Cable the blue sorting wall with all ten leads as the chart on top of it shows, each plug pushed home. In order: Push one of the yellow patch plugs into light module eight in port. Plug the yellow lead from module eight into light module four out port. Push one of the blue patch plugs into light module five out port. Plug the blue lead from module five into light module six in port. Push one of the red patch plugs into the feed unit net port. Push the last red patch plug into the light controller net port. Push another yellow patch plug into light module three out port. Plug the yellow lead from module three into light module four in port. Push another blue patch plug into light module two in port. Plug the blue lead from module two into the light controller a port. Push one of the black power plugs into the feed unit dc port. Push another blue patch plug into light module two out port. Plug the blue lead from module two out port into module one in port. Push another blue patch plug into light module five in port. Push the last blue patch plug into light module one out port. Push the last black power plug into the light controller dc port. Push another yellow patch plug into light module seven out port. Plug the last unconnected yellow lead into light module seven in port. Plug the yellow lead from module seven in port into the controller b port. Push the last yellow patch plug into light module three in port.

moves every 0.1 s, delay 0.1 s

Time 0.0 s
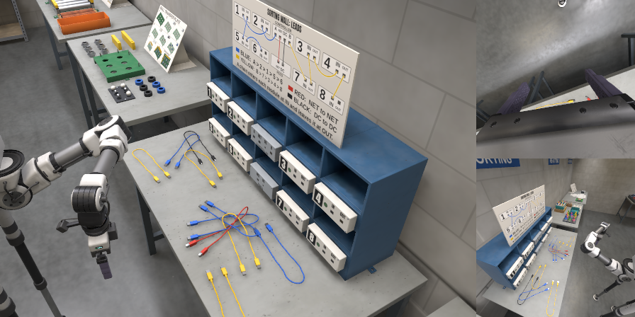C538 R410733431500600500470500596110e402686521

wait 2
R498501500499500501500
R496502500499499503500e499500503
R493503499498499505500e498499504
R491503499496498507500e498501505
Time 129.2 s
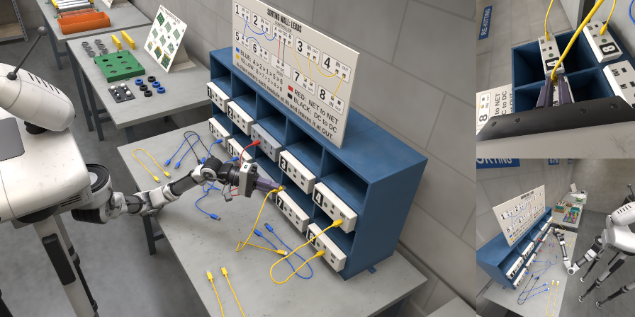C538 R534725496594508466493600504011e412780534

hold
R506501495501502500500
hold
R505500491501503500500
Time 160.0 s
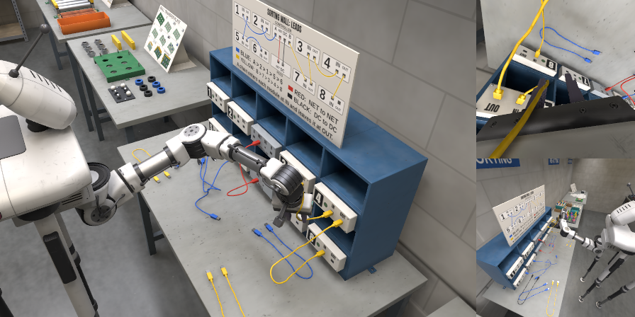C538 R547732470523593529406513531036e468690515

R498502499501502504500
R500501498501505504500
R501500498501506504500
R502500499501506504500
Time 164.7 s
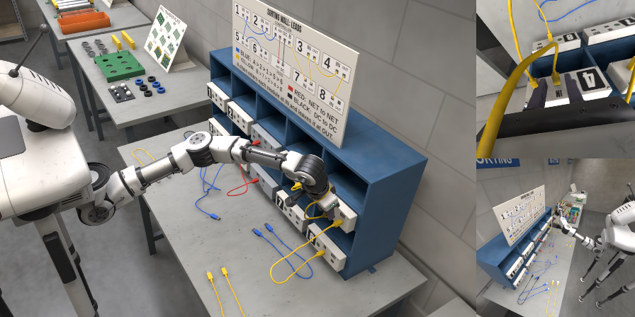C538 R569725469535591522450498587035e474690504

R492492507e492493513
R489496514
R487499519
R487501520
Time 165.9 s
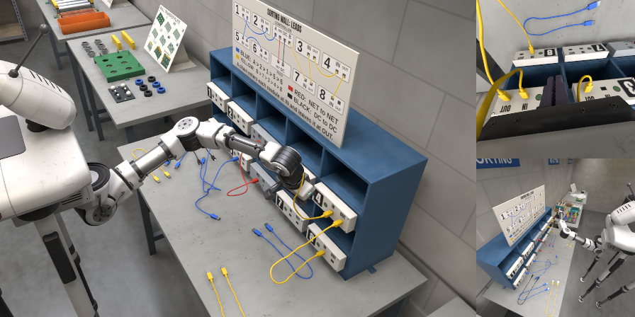C538 R550727481529592527435499576003e463688521

R472512501499484504500e496500506
R471512501499484504500e495498506
R469513501499484503500
R466514501499484504500
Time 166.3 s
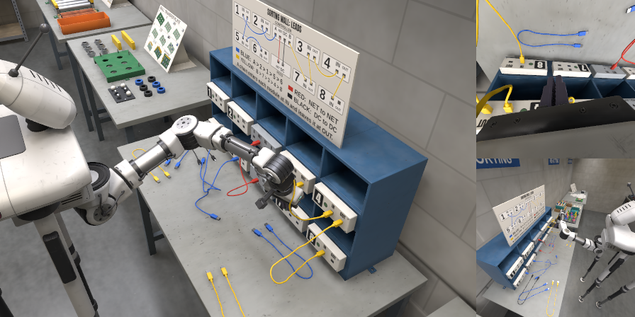C538 R539732482519593531420496560003e461688524

R465514503499484504500
R465514504499485505500
R465514505500486505500e490498510
R465514504500486505500e487487508
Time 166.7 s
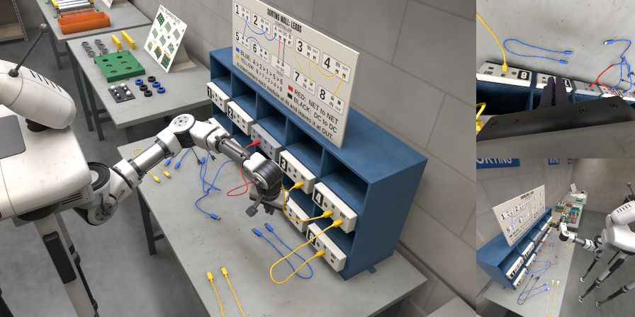C538 R525737483507594533409493541003e458690529

R464514504499486505500e486488509
R464514504499486505500e487496511
R465514505499486505500e488503513
R467513505499487505500e488504513
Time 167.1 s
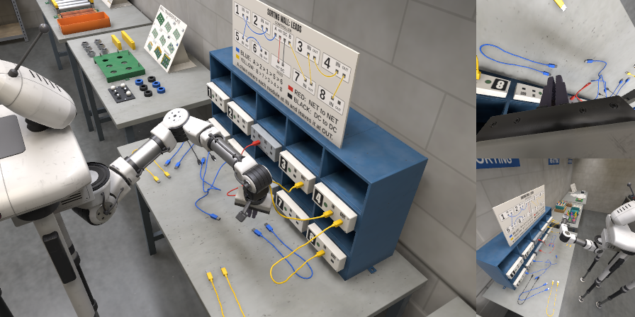C538 R511743484495594532403487522003e453687532

R472511503499489504500
R479509502499492503500
R489504501499495502500
R496502500
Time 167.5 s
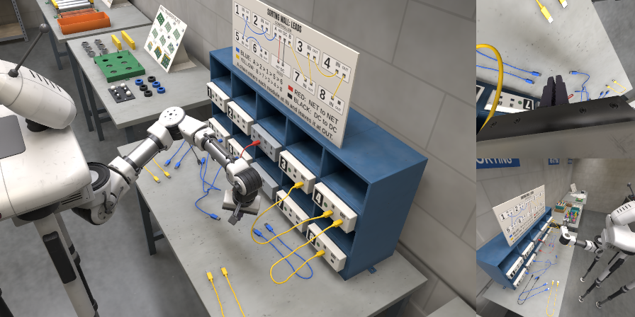C538 R499748486485594530402482507003e449688537

hold
R500500500
hold
hold
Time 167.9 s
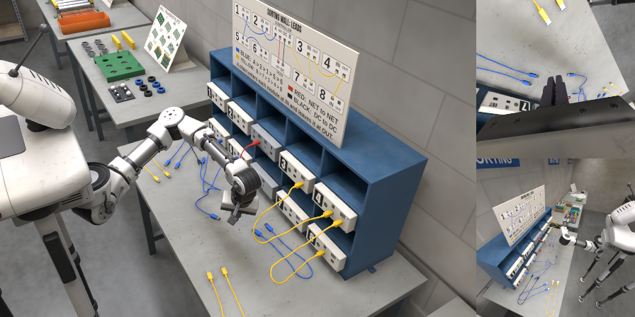C538 R498748486484594529402481506003e449688537

hold
hold
hold
hold
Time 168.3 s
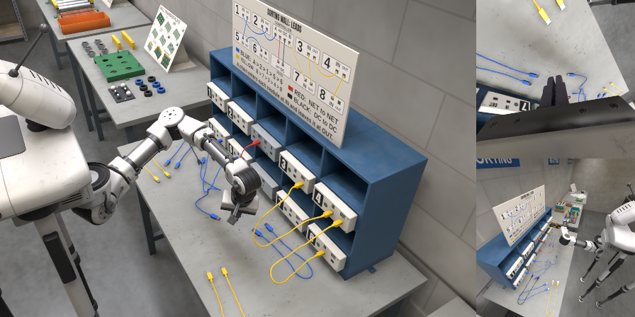C538 R498748486484594529402481506003e449688537

hold
hold
hold
hold
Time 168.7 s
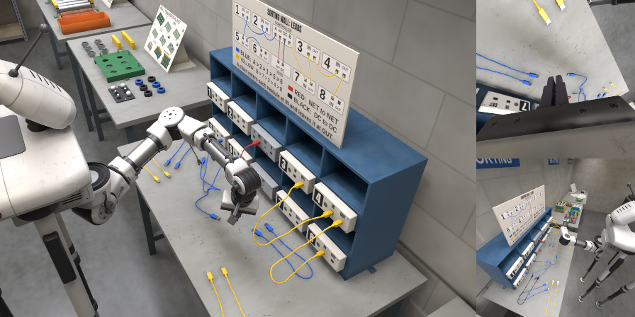C538 R498748486484594529402481506003e449688537

hold
hold
hold
hold
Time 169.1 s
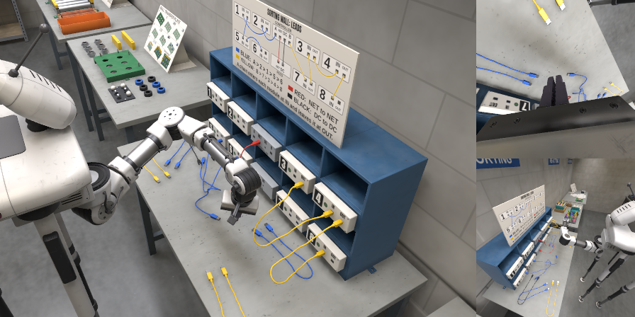C538 R498748486484594529402481506003e449688537

hold
hold
hold
hold
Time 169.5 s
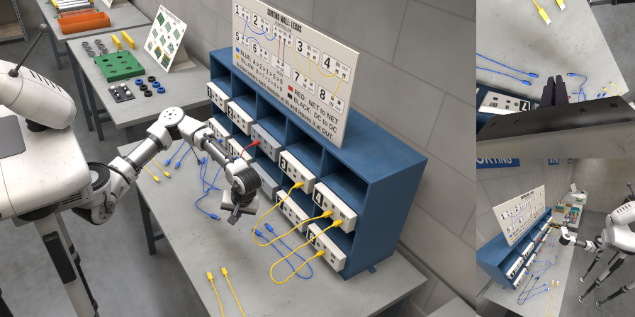C538 R498748486484594529402481506003e449688537

hold
R506492497501503499525
R512483494502507498500
R520472490502511497500
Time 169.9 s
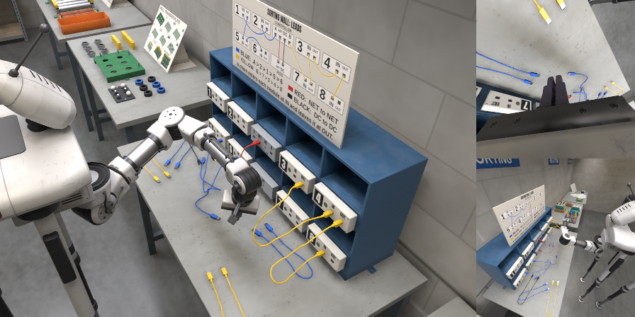C538 R500746485485594530402482508003e449688537

R526465488503514497500
R535460485503518496500e515481475
R542461481504521494500e516481472
R548468478504525493500e517486471
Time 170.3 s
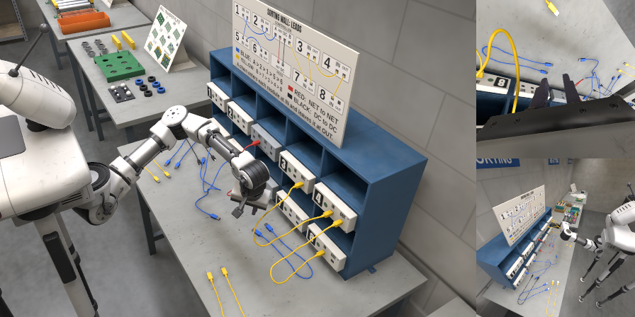C538 R511732480496593536405486528028e454682530

R553476476504528492500e518493473
R556483475503530491500e517498476
R557486474502530490500e515501479
R556489475502530490500e514504482
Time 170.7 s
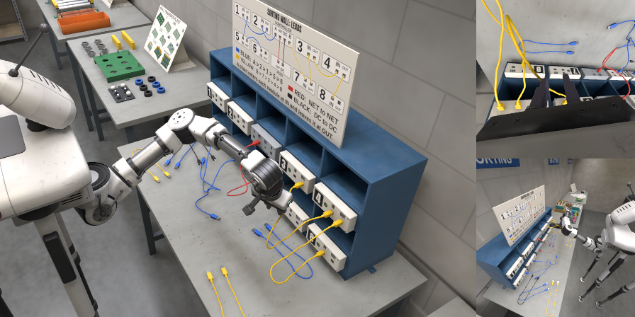C538 R533722470521591536422493562028e461678518

R554491478501528491500
R549495487500522493500e514518491
R542499497500514495500e513522494
R537504507500508497500
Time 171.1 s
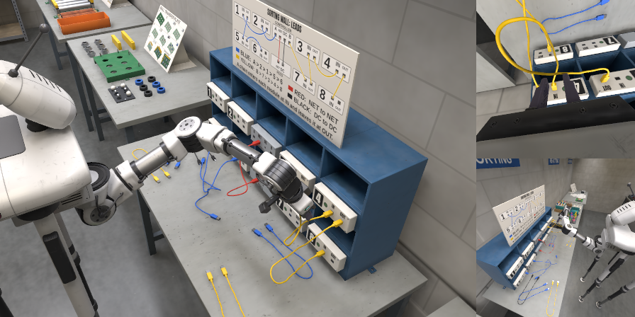C538 R553719463540587527447499585028e467682512

R532505512
R524506512500501499500
R517504509
R510503506
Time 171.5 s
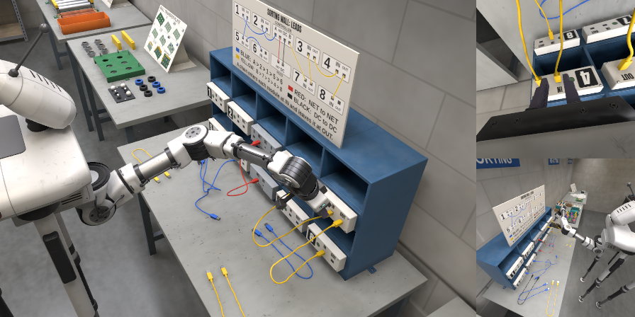C538 R565721467543587525451500587028e471688509

R505501503
hold
R501500500
hold
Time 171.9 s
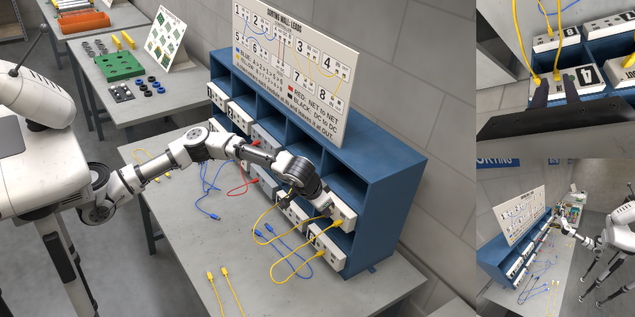C538 R567721468544587525451500587028e471689508

hold
hold
hold
hold
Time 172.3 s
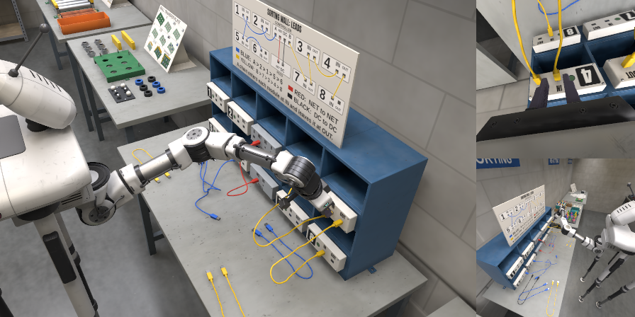C538 R567721468544587525451500587028e471689508

hold
hold
R505506504
R509512507
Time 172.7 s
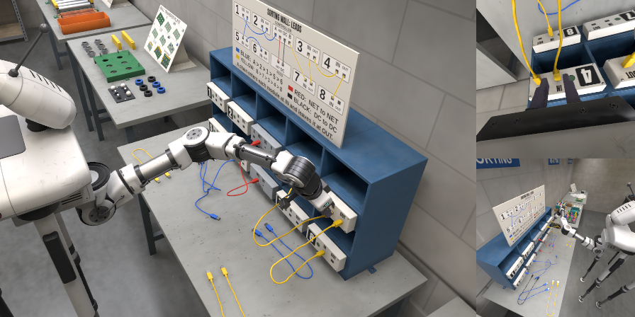C538 R567721468544587525451500587028e471689508

R510516507
R507514504e501504500
R503508502
hold
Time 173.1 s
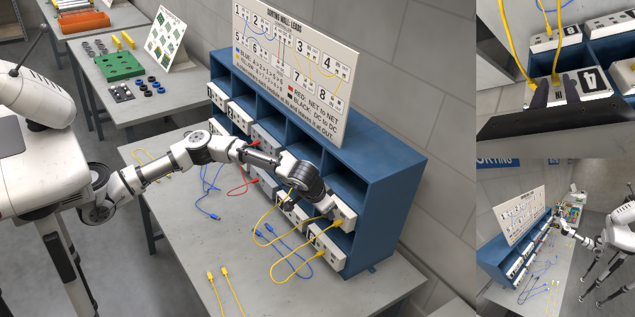C538 R570727470543587525451500587028e472692508

hold
R500500500500500500471
hold
hold
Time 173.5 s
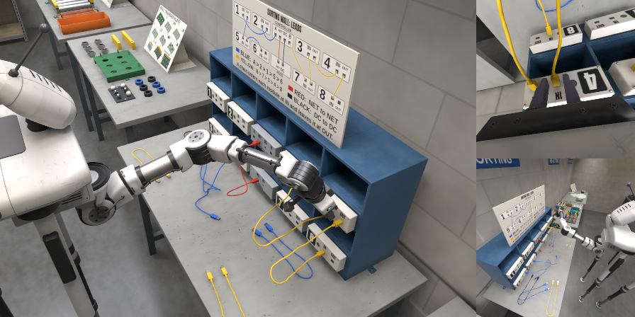C538 R570727470544587525451500587028e472691508

hold
hold
hold
R501501501
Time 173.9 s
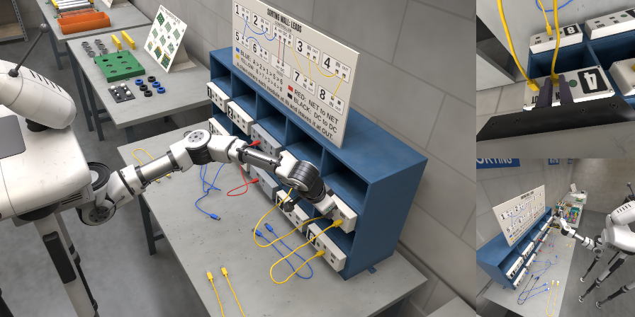C538 R570727470544587525451500587014e472691508

R503501502501500499500
R506502504
R508502505
R509502506
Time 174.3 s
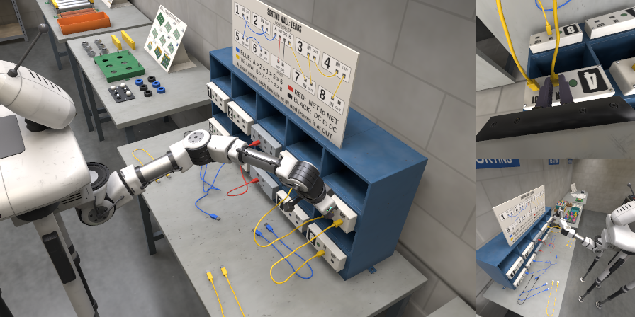C538 R571727470544586525451500587014e472691508

R510502506501500498500
hold
hold
R508502505
R505502503
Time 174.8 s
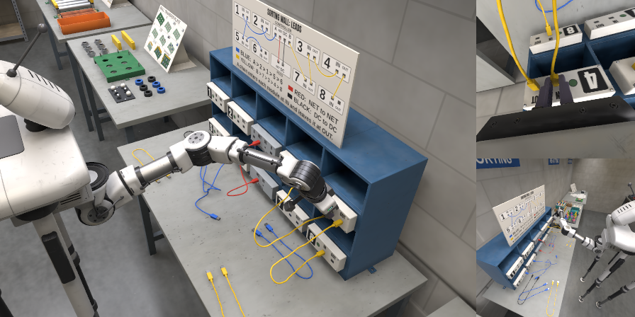C538 R571727470543587525451499587014e473692507

R501501501500500498500
R498501500
R497501499
hold
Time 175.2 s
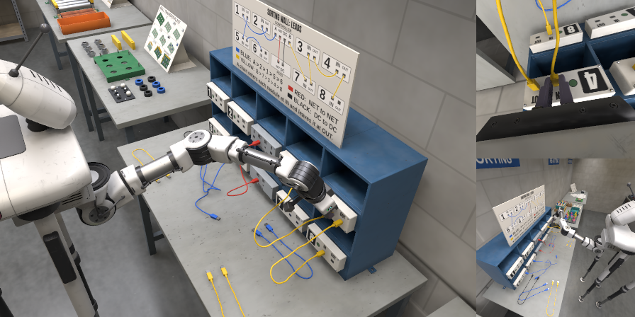C538 R571727470545586525451500587014e472692508

hold
R500500500500500500500
hold
hold
hold
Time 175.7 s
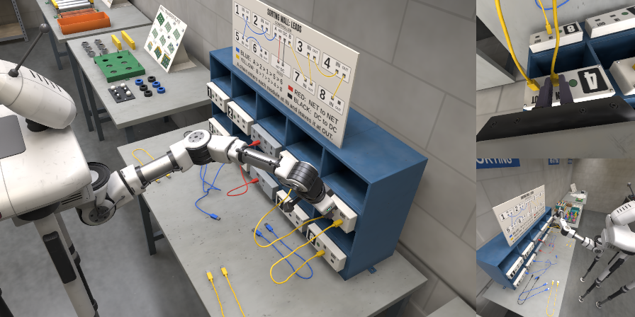C538 R571727470545586525451500587014e472692509

R500500500
hold
hold
hold
R500500500500500500514
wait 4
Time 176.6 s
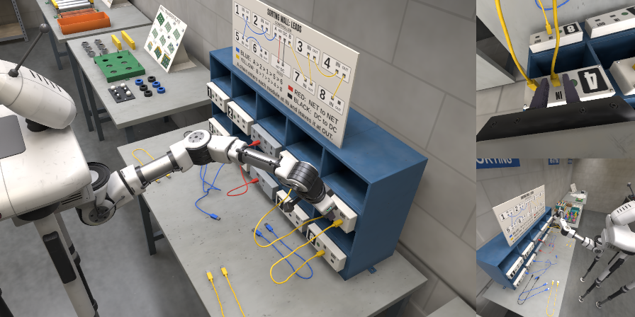C538 R571727470545586525451500587028e472692509

R496495497500500501500
R489488493500500501504
R478483487
R468484483
R459487491500498501500e486486517
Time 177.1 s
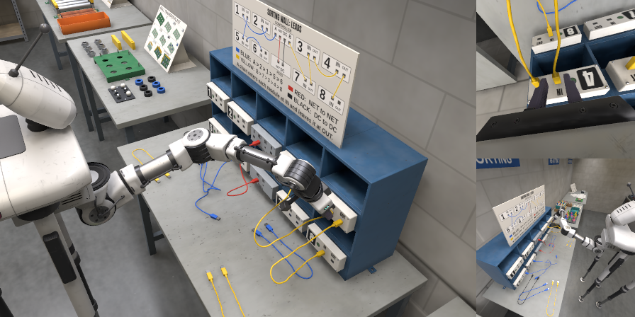C538 R566723468544586525451500587032e471690509

R453488508499495501500e479485527
R453490530499492500500e472488536
R459492546500490500500e468493540
R464493554500489501500e466495539
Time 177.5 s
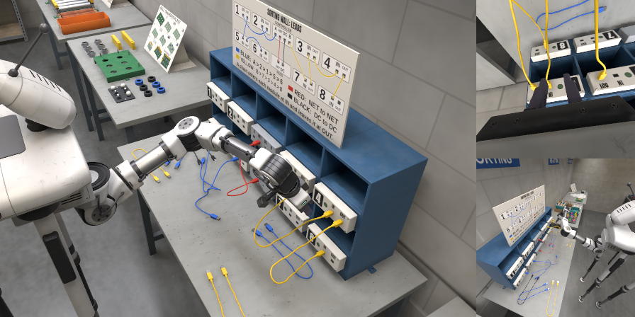C538 R549718470543586527447500584032e463685520

R466493557500489501500e464496537
R466494558500489501500e461498536
R466496558500490501500e460500534
R466499557500490501500e458502532
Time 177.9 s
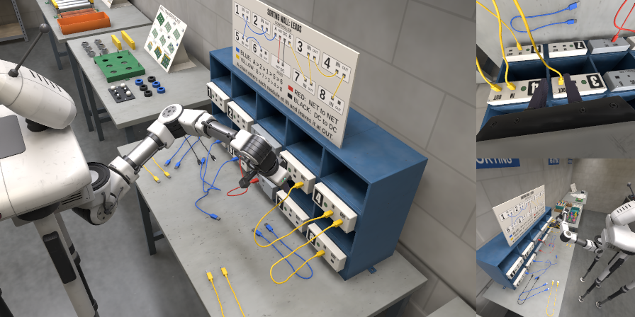C538 R535715492538586533435500576032e449683535

R466503556500489500500e457503529
R466507556500489500500e457507527
R466509556500489500500e457509525
R466510556500490501500e456510522
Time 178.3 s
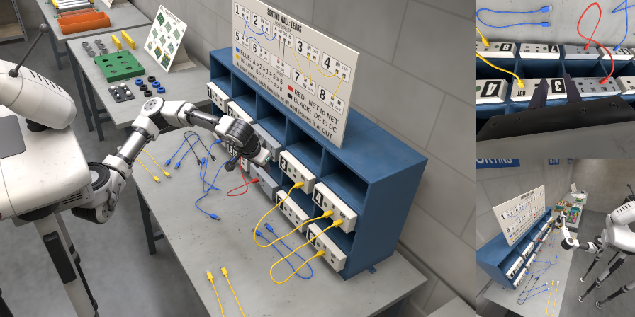C538 R521716514533586538424500566032e431685547

R467510556500490501500e456510519
R467510556500490500500e456510516
R466510556500489500500e456510513
R466511556500489500500e458510510
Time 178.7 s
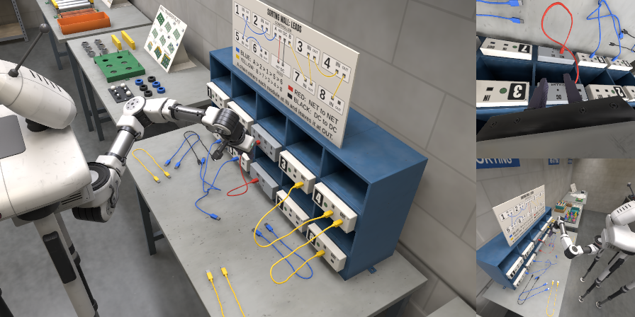C538 R507720537527586542416500554032e413689555

R466511555500490500500e459511508
R467513555501490500500e461511506
R467517554501490500500e465513504
R468523553500490501500e467516503
